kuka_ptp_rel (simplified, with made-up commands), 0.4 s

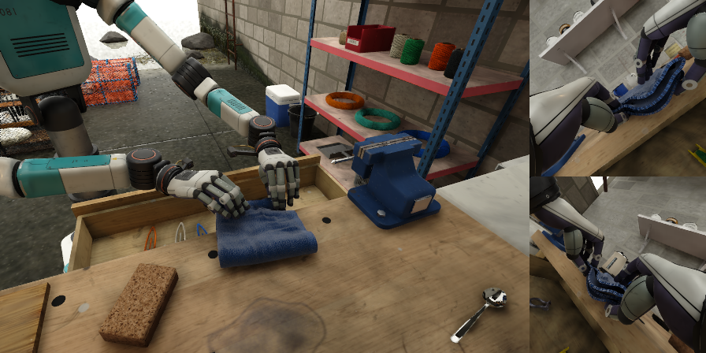R joints 36 18 -64 81 -53 -47 95, 642 1 181, 76 8 -65, 64 6 76, 43, tips 15 19 122, 21 78 123, 4 76 122, -13 77 119, -27 79 107. L joints 40 20 -37 56 125 -27 -92, 698 77 176, 52 -48 -71, -52 48 -71, 2, tips 21 -43 123, 22 -62 123, 10 -59 125, -13 -49 119, -28 -51 106. Torso joints 474. Camera 915 -318 566, -44 69 -58, 84 55 2

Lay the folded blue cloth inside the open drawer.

R: PTP_REL {A1 1.13, A2 0.79, A3 0.36, A4 2.63, A5 8.59, A6 -0.69, A7 -6.75}
R: GRIP(43.6)
R: SET_index({index_x 0.0, index_y -0.9, index_z 0.4})
L: GRIP(0.0)
